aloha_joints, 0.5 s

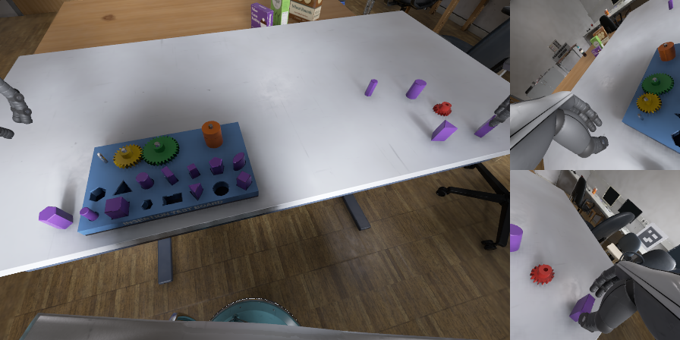R joints 114 63 -115 68 68 -57 62, 616 -578 59, 0 0 -100, 69 -72 0, 41, tips 15 18 124, 21 74 126, 4 75 125. L joints 95 101 -69 122 88 -65 18, 435 437 160, 0 0 -100, -99 11 0, 20, tips 15 -29 124, 21 -64 125, 4 -65 126. Torso joints 207. Camera 182 3 427, 55 3 -83, 5 -100 0
[1.654, 1.760, -1.197, 2.134, 1.537, -1.137, 0.308, 0.21, 0.015, -0.029, 0.124, 0.021, -0.064, 0.125, 0.004, -0.065, 0.126, 1.992, 1.101, -2.006, 1.184, 1.184, -0.987, 1.082, 0.43, 0.015, 0.018, 0.124, 0.021, 0.074, 0.126, 0.004, 0.075, 0.125, 0.207]

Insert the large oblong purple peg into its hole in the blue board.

[1.652, 1.759, -1.200, 2.134, 1.534, -1.133, 0.309, 0.21, 0.015, -0.030, 0.124, 0.021, -0.064, 0.125, 0.004, -0.065, 0.126, 1.953, 1.092, -2.006, 1.170, 1.180, -0.954, 1.091, 0.17, 0.016, 0.038, 0.120, 0.021, 0.059, 0.122, 0.004, 0.066, 0.124, 0.208]
